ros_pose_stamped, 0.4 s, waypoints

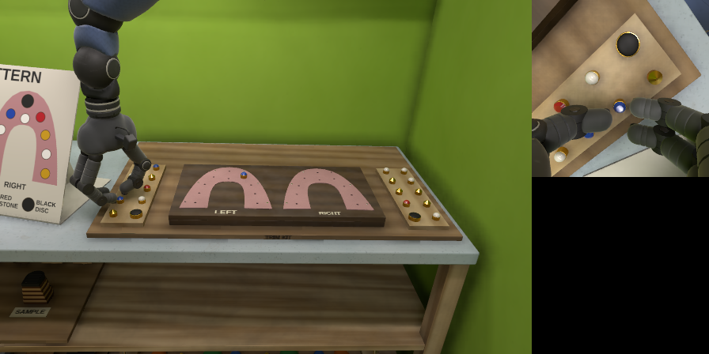R 586 113 35, 1 0 -100, -94 35 -1, 16, tips 0 -20 158, 15 19 160, -15 18 160. Base. Camera 10 -442 484, 82 33 -47, 39 -92 4
pose: {position: {x: 0.5858, y: 0.1134, z: 0.0352}, orientation: {x: -0.571, y: 0.821, z: -0.002, w: 0.002}}
gripper: {position: 0.0160}
thumb: {thumb_x: 0.0000, thumb_y: -0.0200, thumb_z: 0.1584}
index: {index_x: 0.0152, index_y: 0.0186, index_z: 0.1600}
middle: {middle_x: -0.0152, middle_y: 0.0185, middle_z: 0.1598}
base: {forward: 0.0000, left: 0.0000, turn_left: 0.000}

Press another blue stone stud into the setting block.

pose: {position: {x: 0.5855, y: 0.1137, z: 0.0279}, orientation: {x: -0.571, y: 0.821, z: -0.002, w: 0.003}}
gripper: {position: 0.0050}
thumb: {thumb_x: 0.0000, thumb_y: -0.0152, thumb_z: 0.1586}
index: {index_x: 0.0152, index_y: 0.0110, index_z: 0.1601}
middle: {middle_x: -0.0152, middle_y: 0.0110, middle_z: 0.1599}
